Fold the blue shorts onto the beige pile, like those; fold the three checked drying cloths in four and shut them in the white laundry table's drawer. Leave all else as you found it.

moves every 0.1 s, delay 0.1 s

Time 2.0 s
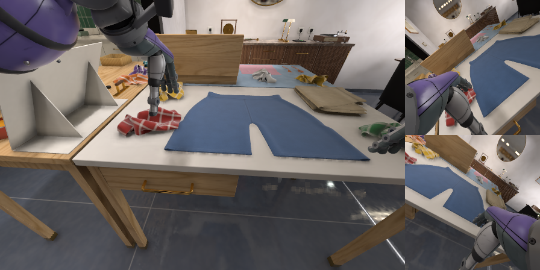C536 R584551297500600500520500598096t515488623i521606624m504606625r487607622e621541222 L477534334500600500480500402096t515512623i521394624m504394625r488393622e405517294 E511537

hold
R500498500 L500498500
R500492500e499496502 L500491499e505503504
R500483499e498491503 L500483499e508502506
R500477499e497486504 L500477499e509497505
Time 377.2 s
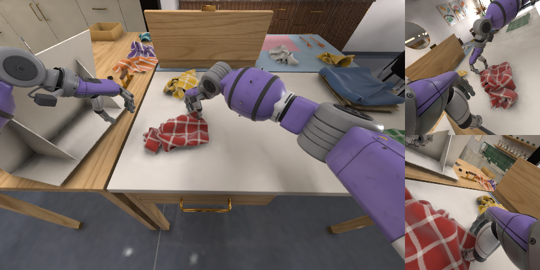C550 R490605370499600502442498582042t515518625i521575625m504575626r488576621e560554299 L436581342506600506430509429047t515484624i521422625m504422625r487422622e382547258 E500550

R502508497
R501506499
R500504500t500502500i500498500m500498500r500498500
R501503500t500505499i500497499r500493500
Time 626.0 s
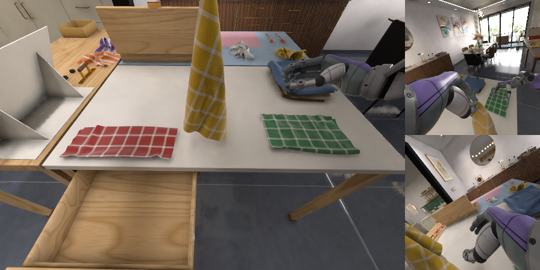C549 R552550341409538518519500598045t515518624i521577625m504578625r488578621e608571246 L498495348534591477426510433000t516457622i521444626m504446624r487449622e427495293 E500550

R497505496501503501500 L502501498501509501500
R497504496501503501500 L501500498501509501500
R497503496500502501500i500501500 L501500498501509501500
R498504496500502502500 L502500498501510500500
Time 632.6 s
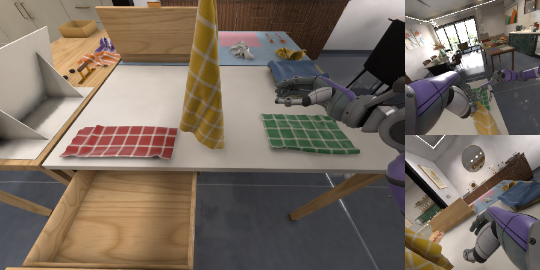C549 R548557335409530529530500595043t515518624i521576625m504575625r488577621e604580235 L499496343516594470403510480000t516457622i522444626m504446624r487449622e457489294 E500550

R499502502500492501500m500501500 L500500493504501500500
R500502502500491501500 L501500492504501500500
R499502502500491501500 L501500492503501500500
R498502502500492501500 L501500493503502499500
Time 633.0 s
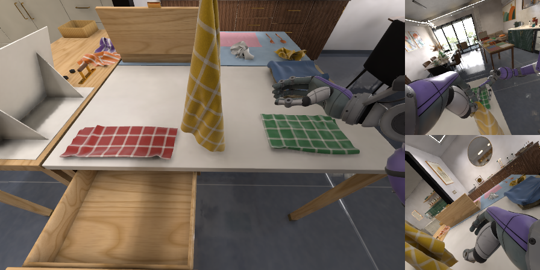C549 R547558336406529518519500598043t515518624i521576625m504576625r488577621e605578237 L500496341515596475402510482000t516457622i522444626m504446624r487449622e444493296 E500550

R498503502500492501500 L501501494503502499500
R499502502500491501500 L501501493504501500500
R499502502500491501500 L501501493504501500500
R498502502500492501500 L501500493504501500500
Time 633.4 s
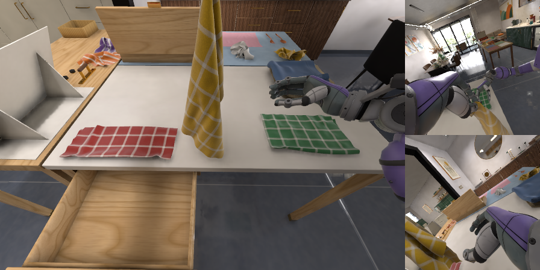C550 R546559336404528506506500600043t515518624i521576625m504576625r488577621e604578241 L500497338515597480402512485000t516457622i522444626m504446624r487449622e438494296 E500550

R498502502500492501500 L501500493503501500500
R499503502500491501500 L501500493503501500500
R499503502500491501500 L501500493503502500500
R498502503500492501500 L501500494504502500500
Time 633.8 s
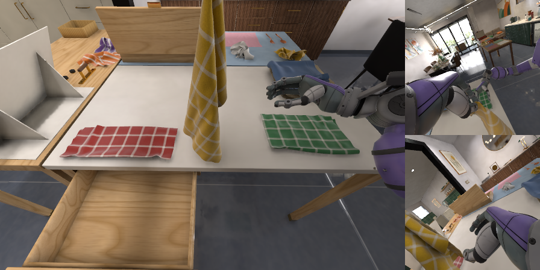C549 R546560336404526494494500600043t515518624i521576625m504576625r488577621e603579246 L501497335514598484402512487000t516457622i522444626m504446624r487449622e434495296 E500550

R498502503500492501500 L500501493504501500500
R498502502500492501500 L500501493503501500500
R498502502500491501500 L501500493503501500500
R498503502500491501500 L501500493504502500500
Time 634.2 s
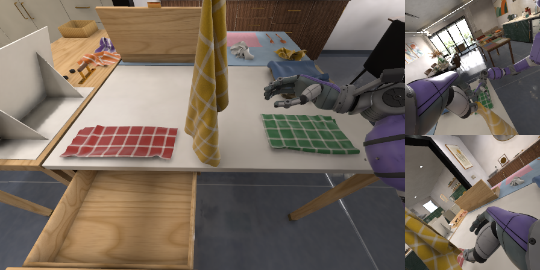C550 R545561337405525483482500598043t515518624i521576625m504576625r488577621e600579251 L501497333514598489401513490000t516457622i522444626m504446624r487449622e431496295 E500550

R498502502500491500500 L501501493504502500500e491499496
R498502502500492500500 L501501493504501500500
R498502502499492501500 L501500493503501500500
R498502502499492501500 L501500493503501500500
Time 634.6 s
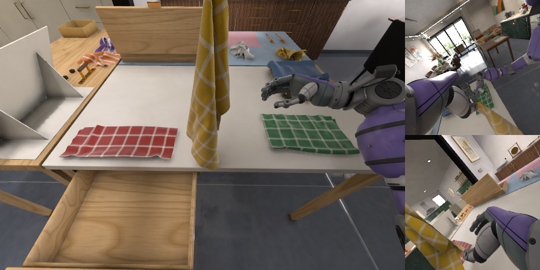C550 R544562337407524471470500595043t515518624i521576625m504576625r488577621e598578258 L501497330513599495401513492000t516457622i522444626m504446624r487449622e427496294 E500550

R498503502500491501500 L501500494504501500500
R498502502500491501500 L500500494504501500500
R497502502499492501500 L501500493504502499500
R498501502500493500500 L501501494
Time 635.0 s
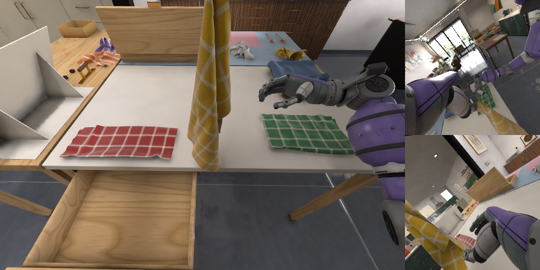C550 R544563338411522459458500591043t515518624i521576625m504576625r488577621e595576264 L502497327513599500401513494000t516457622i522444626m504446624r487449622e425496293 E500550

R498502502500493500500 L501501495502501500500
R499501502500495501500 L500500496502501500500
R499501501500497501500 L500500497502500500500
R500501500500498500500 L500500499501500500500
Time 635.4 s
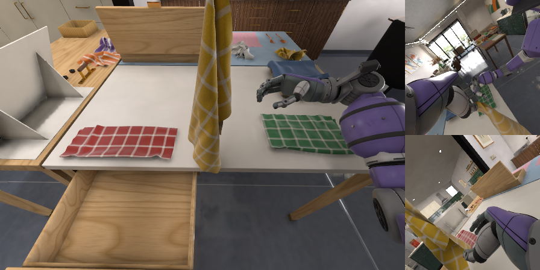C550 R543563338415521452451500587043t515518624i521576625m504576625r488577621e592574269 L502497325514599503401514496000t516457622i522444626m504446624r487449622e423496292 E500550

R500500500
L500500500
hold
hold
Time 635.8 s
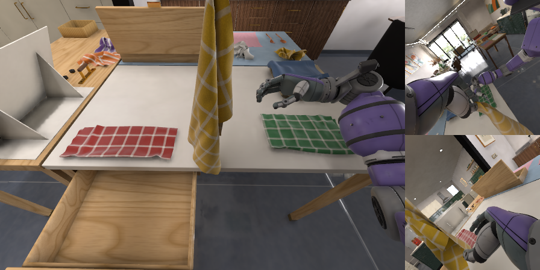C550 R543563338416521451449500586043t515518624i521576625m504576625r488577621e592574270 L502497325514599504401514496000t516457622i522444626m504446624r487449622e423496292 E500550

hold
hold
hold
hold
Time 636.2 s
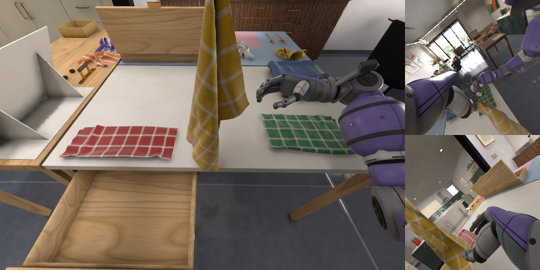C550 R543563338416521451450500586043t515518624i521576625m504576625r488577621e592574270 L502497325514599504401514496000t516457622i522444626m504446624r487449622e423497292 E500550

hold
hold
hold
hold
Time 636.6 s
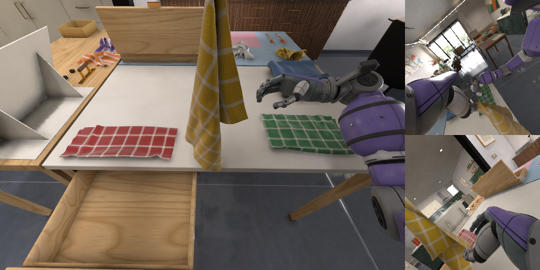C550 R543563338416521451450500586043t515518624i521576625m504576625r488577621e592574270 L502497325514599504401514496000t516457622i522444626m504446624r487449622e423497292 E500550

hold
hold
hold
hold
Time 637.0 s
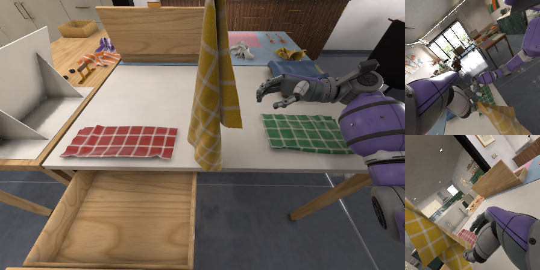C550 R543563338416521451450500586043t515518624i521576625m504576625r488577621e592574270 L502497325514599504401514496000t516457622i522444626m504446624r487449622e423497292 E500550

hold
hold
hold
hold
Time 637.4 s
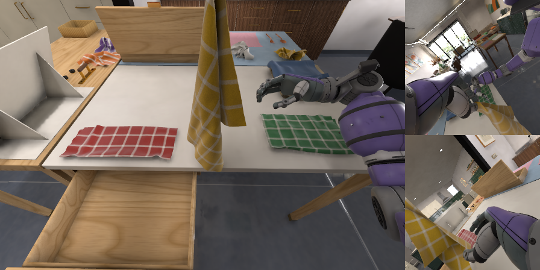C550 R543563338416521451450500586043t515518624i521576625m504576625r488577621e592574270 L502497325514599504401514496000t516457622i522444626m504446624r487449622e423497292 E500550

hold
hold
hold
hold
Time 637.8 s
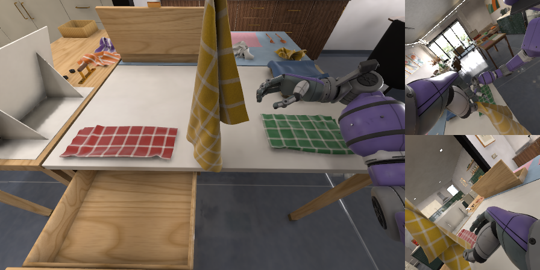C550 R543563338416521451450500586043t515518624i521576625m504576625r488577621e592574270 L502497325514599504401514496000t516457622i522444626m504446624r487449622e423497292 E500550

hold
hold
hold
hold
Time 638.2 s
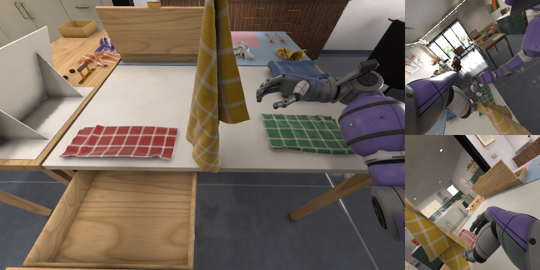C550 R543563338416521451450500586043t515518624i521576625m504576625r488577621e592574270 L502497325514599504401514496000t516457622i522444626m504446624r487449622e423497292 E500550

hold
hold
hold
hold
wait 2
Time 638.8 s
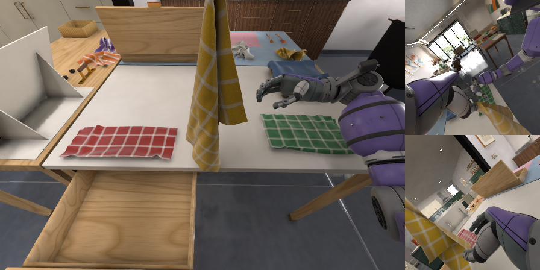C550 R543563338416521451450500586043t515518624i521576625m504576625r488577621e592574270 L502497325514599504401514496000t516457622i522444626m504446624r487449622e423497292 E500550

hold
hold
hold
hold
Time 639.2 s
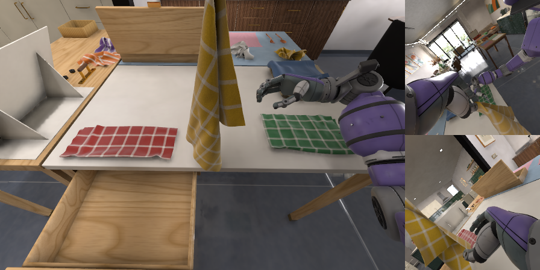C550 R543563338416521451450500586043t515518624i521576625m504576625r488577621e592574270 L502497325514599504401514496000t516457622i522444626m504446624r487449622e423497292 E500550

hold
hold
hold
hold
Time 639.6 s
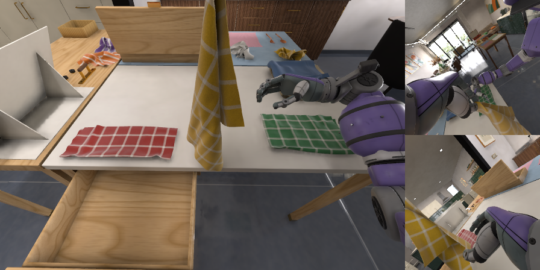C550 R543563338416521451450500586043t515518624i521576625m504576625r488577621e592574270 L502497325514599504401514496000t516457622i522444626m504446624r487449622e423497292 E500550

R500499496500502500500
R500497492500504500500
R500495486500507500500
R500494482500508500500
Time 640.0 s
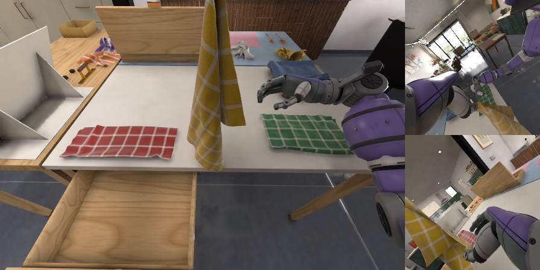C550 R543562336414521454453500588043t515518624i521576625m504576625r488577621e593575267 L502497325514599504401514496000t516457622i522444626m504446624r487449622e423497292 E500550

R499492478499510501500e518507464
R497491475499511501500t500501500i500498500m500498500r500498500
R495490473500512501500t500504500i500497500m500499500
R494490472500512501500t500501500i500498500m500498500
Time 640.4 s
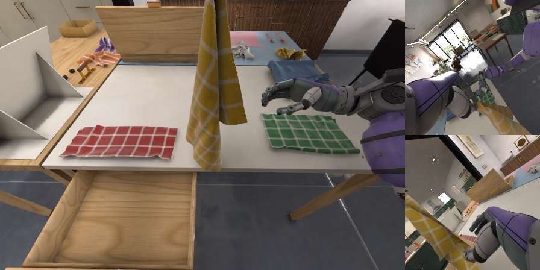C550 R542559327408520467467500594042t515519624i521575625m504575625r488576621e600578253 L502497325514599503401514496000t516457622i522444626m504446624r487449622e423497292 E500550

R491490474500511501500t500505500i500497500
R488491476500510501500t500499500i500501500
R484492479500509502500i500501500
R481493483499507502500
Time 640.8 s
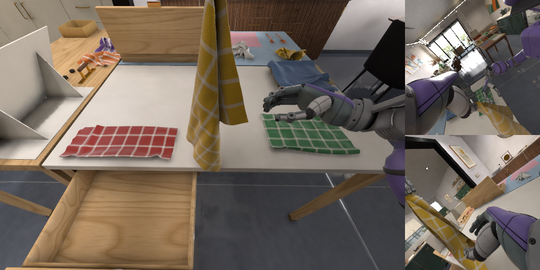C550 R538555317403520483483500598037t515521624i521573625m504574625r488575621e605579237 L502497325514599503401514496000t516457622i522444626m504446624r487449622e423496292 E500550

R480494487500505501500
R482496490500504501500r500498500
R485498493500503501500t500505500i500497500m500499500
R490499496t500501500i500498500
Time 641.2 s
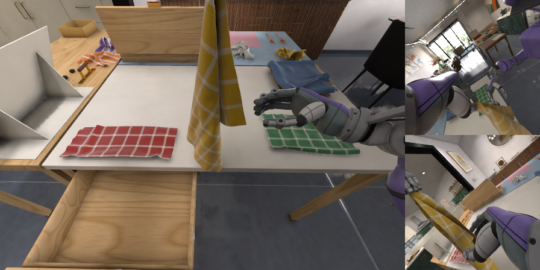C550 R530553312402518490490500600040t515520624i521574625m504574625r488574621e606579231 L502497325514599504401514496000t516457622i522444626m504446624r487449622e423496292 E500550

R494499498t500504500i500497500
Rt500499500i500501500
Ri500501500
Ri500501500
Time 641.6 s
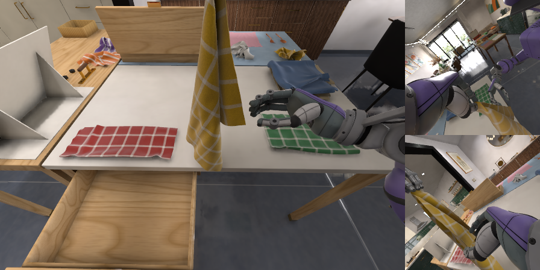C550 R528552311402518491491500600035t515522624i521572625m504573625r488573621e606579231 L502497325514599504401514496000t516457622i522444626m504446624r487449622e423496292 E500550

hold
hold
hold
hold
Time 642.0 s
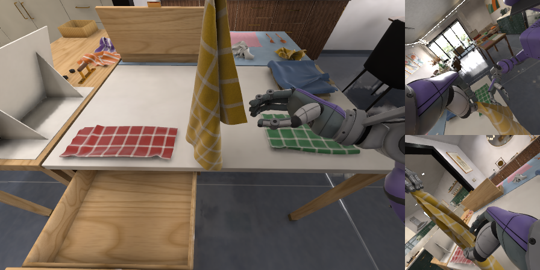C550 R528552311402518491491500600037t515521624i521573625m504573625r488573621e606579231 L502497325514599504401514496000t516457622i522444626m504446624r487449622e423496292 E500550

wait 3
R498501500
R496502501
R493502501
R491502501
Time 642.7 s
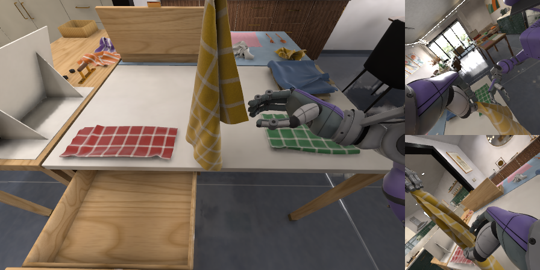C549 R527553312402518491491500600037t515521624i521573625m504573625r488573621e605579231 L502497325514599504401514496000t516457622i522444626m504446624r487449622e423496292 E500550

R489503501
R488504502
R488503502
R490502502t500501500i500499500m500499500r500499500
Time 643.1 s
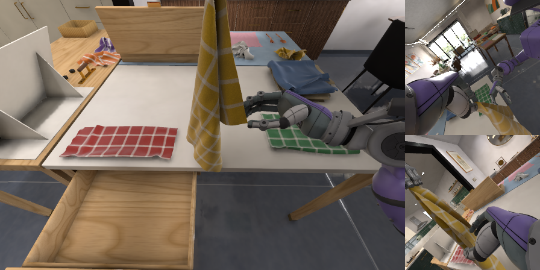C549 R523554312402518491490500600037t515521624i521573625m504573625r488573621e604580233 L502497325514599504401514496000t516457622i522444626m504446624r487449622e423496292 E500550

R492502501t500504500i500498500
R494502500t500501500i500499500
R497501500t500503500i500498500
Rt500498500i500501500
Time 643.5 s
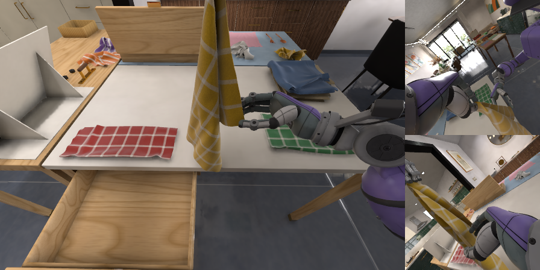C550 R519555313402517491491500600033t515524624i521571625m504572625r488572621e603581235 L502497325514599504401514496000t516457622i522444626m504446624r487449622e423496292 E500550

hold
Ri500501500
Rt500502500i500497500m500498500r500498500
R499500500i500498500m500499500
R498500499t501509499i500495499m500498500r500496500
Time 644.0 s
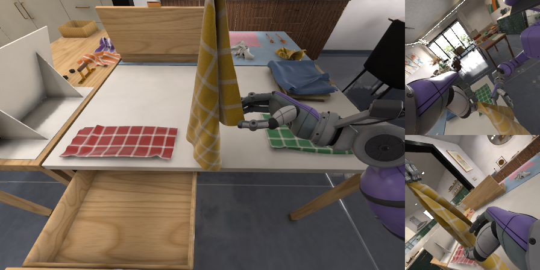C550 R519555313402518491491500600035t515522624i521571625m504572625r488572621e603581235 L502497325514599504401514496000t516457622i522444626m504446624r487449622e423496292 E500550

R497500499t500503500i500497500m500496500
R497500499t500502500i500498500m500499500r500495500
R497499499t500507498i500495499m500497499
R497500499t500501500i500497500m500497500
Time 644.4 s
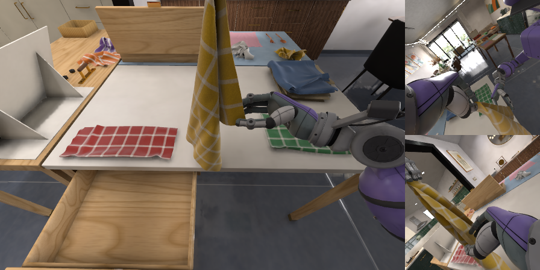C550 R518555312402518491491500600025t515528624i521567625m504568625r488567621e603581235 L502497325514599504401514496000t516457622i522444626m504446624r487449622e423496292 E500550

Rt500503500i500498500m500499500
Rt501507498i500496499m500498500
Rt500497501i500501501m500501501
Rt500501500i500498500m500499500r500498500
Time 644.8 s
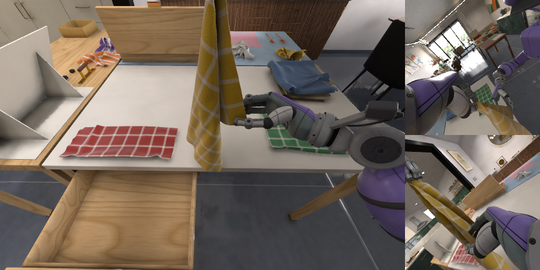C550 R517555312402518491491500600019t516532623i521564625m504567625r488565621e602582235 L502497325514599504401514496000t516457622i522444626m504446624r487449622e423496292 E500550

Rt499495502i500501501
Rt500500501i500499500
Rt500508498i500495498m500497499
Rt500501500i500499500m500497500
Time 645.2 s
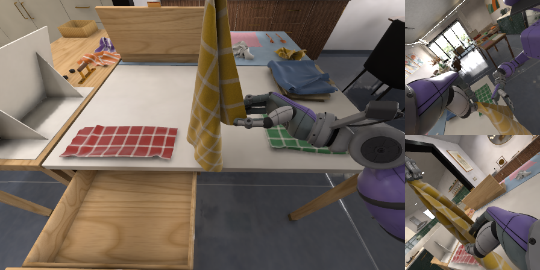C550 R517555312402518491491500600019t515531624i521563625m504566625r488563621e602582235 L502497325514599504401514496000t516457622i522444626m504446624r487449622e423496292 E500550

Rt500505498i500497499m500499500
Rt500497501i500502501m500500501r500499500
Rr500498500
Rt500504500i500498500m500498500
Rt500499501i500499501m500498500
Rt500502500i500499500
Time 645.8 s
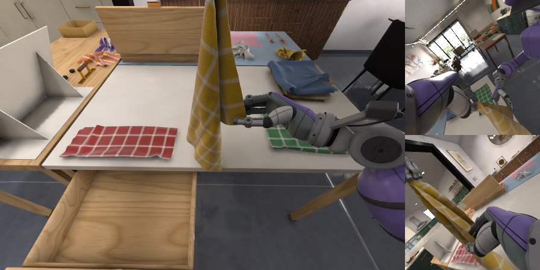C550 R517555312402518491491500600014t515534624i521561625m504564625r488561621e602582235 L502497325514599504401514496000t516457622i522444626m504446624r487449622e423496292 E500550

Rt501508497i500495498m500497499
Rt500501500i500498500m500496500r500498500
Rt500503499i500497499m500499499
Rt500506498i500496499m500499499r500495500
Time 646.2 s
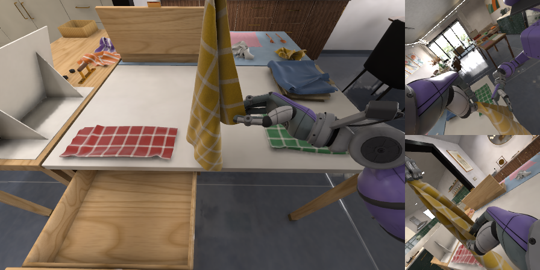C550 R517555312402518491491500600004t516540622i521557624m504560625r488561621e602582235 L502497325514599504401514496000t516457622i522444626m504446624r487449622e423496292 E500550

Rt499497501i500501500m500500501r500498500
Rt500502499i500499500m500498500r500496500
R499500499t501508497i499495498m500496499
Rt502515494i499491497m500495498r500497500
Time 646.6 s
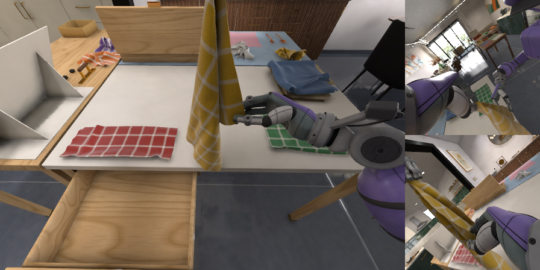C550 R517555312402518491491500600004t515539623i521557624m504559625r488557621e602582235 L502497325514599504401514496000t516457622i522444626m504446624r487449622e423496292 E500550

hold
hold
Rm500498500
Rt502511496i500491497r500499500
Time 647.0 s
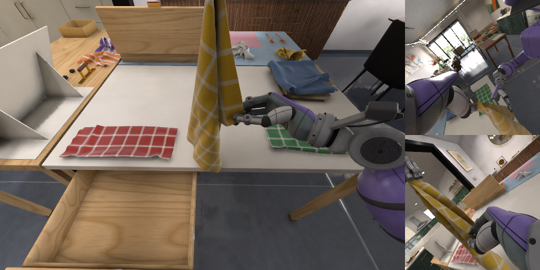C550 R517555312402518491491500600000t515543621i520556624m504555623r488554621e602582235 L502497325514599504401514496000t516457622i522444626m504446624r487449622e423496292 E500550

hold
R500499500t502512496
Ri499490496m500498499r500498500
Rt502512495
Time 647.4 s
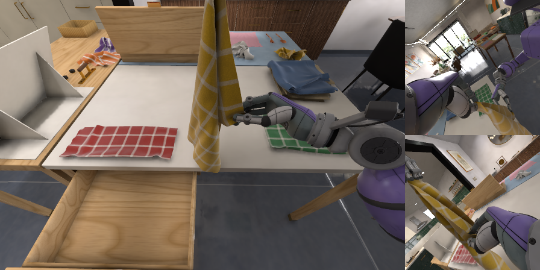C550 R517555312402518491491500600000t515544622i521556625m504555624r488553621e602582235 L502497325514599504401514496000t516457622i522444626m504446624r487449622e423496292 E500550

Rt502512495m501497499
Ri500489496
hold
hold
Rt501513495
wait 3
R503498501500501499500m500496498r500499500 L500500500500498500500
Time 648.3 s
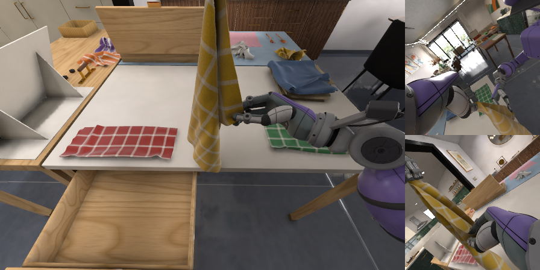C550 R517555312402518491491500600000t516544622i522556625m505555624r488552621e602582235 L502497325514599504401514496000t516457622i522444626m504446624r487449622e423496292 E500550

R507496502 L499500500499496500500
R512495503500500497500 L497500500499494500500
R514494504500500496500 L496500499499492500500
R518491505501500495500 L495500499498490500500
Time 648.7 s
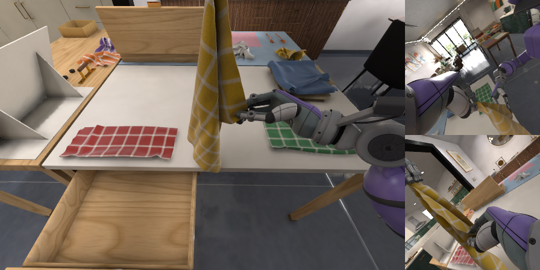C549 R519554313402519491491500600000t516544622i522556625m504555624r488551621e604580236 L501497325514599503401514492000t516457622i522444626m504446624r487449622e422496292 E500550

R519489505501501494500 L495500499498488500500
R519488505501501494500 L495500500498488500500
R519488505500501493500 L495500499498488500500e490494492
R517488504500500493500 L494501499497488500500
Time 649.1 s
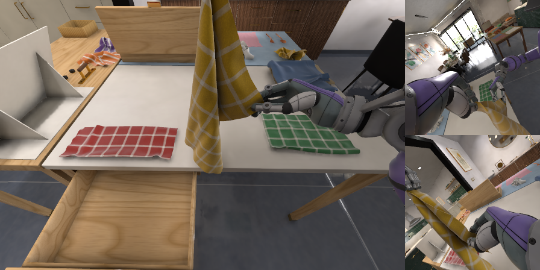C550 R527550315404527493492500600000t516544622i522556625m504555624r488551621e609574237 L499497325513599503404513476000t516457622i522444626m504446624r487449622e418495290 E500550

R515487503501500493500 L494501499498487500500
R513487503501500493500 L494501499498488500500
R512487503501501492500 L494501499498488500500
R511486502500501492500 L494501499498488500500
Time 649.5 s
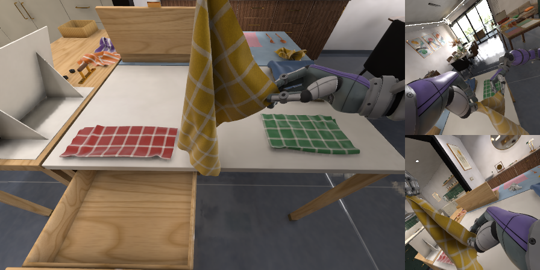C550 R534545316407537493493500600000t516544622i522556625m504555624r488551621e613566239 L497498325513599502410512459000t516457622i522444626m504446624r487449622e414494286 E500550

R510485501501501491500 L494502498498488500500
R509485501501501491500 L493502498498488499500
R508484502501501491500 L493502498498488499500
R508483502502501491500 L493503498498487499500
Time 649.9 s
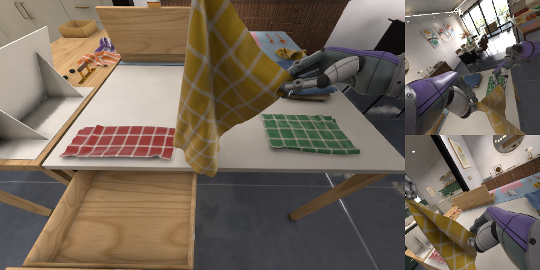C549 R538540317413548495494500600000t516544622i522556625m504555624r488551621e617557242 L494499324513599501418511443000t516457622i522444626m504446624r487449622e411493284 E500550

R508484501502501491500 L494504498498488499500e492495491
R507484501501501490500 L493504498498488499500
R506484501501501490500 L493503497498488499500
R505484501502501489500 L494504497499488499500e494501496
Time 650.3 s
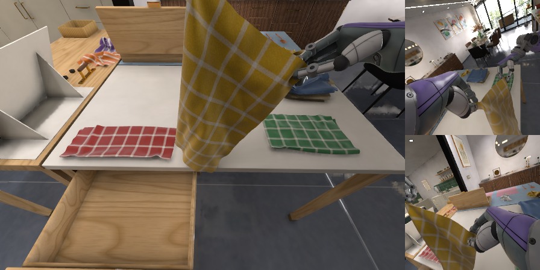C549 R542533318420560497495498600000t516544622i522556625m504555624r488551621e620548245 L492500323514599501430511429000t516457622i522444626m504446624r487449622e407491280 E500550

R504484501502501489500 L494504498499488499500e496504499
R504484501502502489500 L495504498499488499500e496503499
R503485501502502489500 L495504498499487498500
R502484500502501488500 L496504498499488498500e496502498
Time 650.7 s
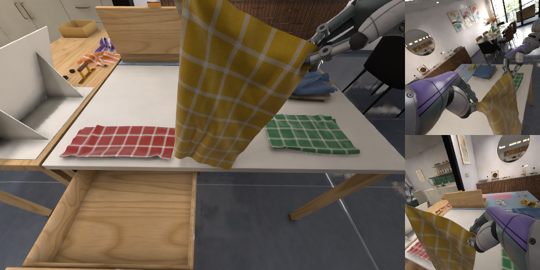C550 R544527318430572500497496600000t516544622i522556625m504555624r488551621e620541251 L489502322516599501443510418000t515456622i522444626m504446624r487449622e405492279 E500550

R501485500502501488500 L495505498498489498500e498505501
R501485501502502488500 L496505498498488498500e498504501
R501486501502502488500 L496504498499488498500
R501487500502502488500 L496505498500488499500
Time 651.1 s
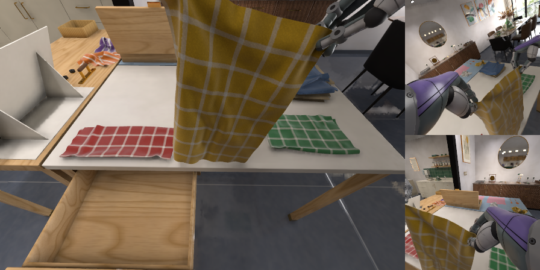C550 R545521319443582504498494600000t516544622i522556625m504555624r488551621e617537260 L488504321519598502459510409000t515456622i522444626m504446624r487449622e404493279 E500550

R501488500502502488500 L496505498500489499500
R501488500501502488500 L497505498499488499500e499501500
R501488500501501488500 L498505498499488498500e503503504
R500490500501501488500e492481512 L498505497500488499500e503501503
